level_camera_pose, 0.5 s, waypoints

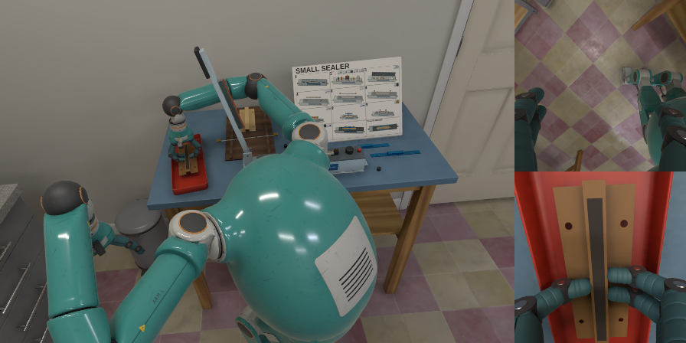R -335 804 1012, -1 100 0, -98 -1 -22, 14, tips 0 -17 129, 12 14 130, -12 14 131. L -386 652 428, 0 100 0, 68 0 73, 126, tips 0 75 145, 12 -74 147, -12 -74 147. Base. Camera 826, -5 66 75, 100 8 0
R416701503499600500402499478014t500500500i500500500m500500500 L404663357500600500568500573126t500500500i500500500m500500500 B500500500

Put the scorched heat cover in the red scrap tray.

R416705503499600500402499478017t500498500i500502500m500502500
